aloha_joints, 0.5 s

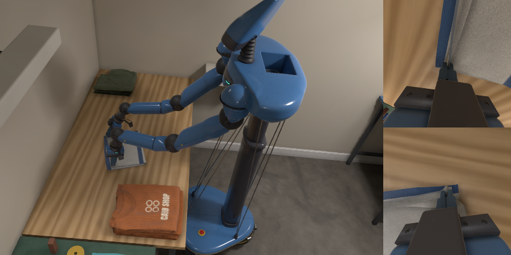R joints -3 36 48 10 -56 -21, 743 -153 38, 47 17 -86, 34 -94 0, 5. L joints -15 39 49 -6 -79 -55, 668 80 38, 16 5 -99, -93 -33 -17, 3. Torso joints 706. Base. Camera 323 1342 1479, -5 -75 -66, -99 -2 10
[-0.263, 0.675, 0.850, -0.097, -1.382, -0.957, 0.03, -0.044, 0.636, 0.835, 0.179, -0.971, -0.364, 0.05, 0.706, 0.000, 0.000, 0.000]

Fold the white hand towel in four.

[-0.244, 0.764, 0.661, -0.058, -1.341, -0.972, 0.16, -0.050, 0.689, 0.716, 0.171, -0.922, -0.366, 0.16, 0.706, 0.000, 0.000, 0.000]
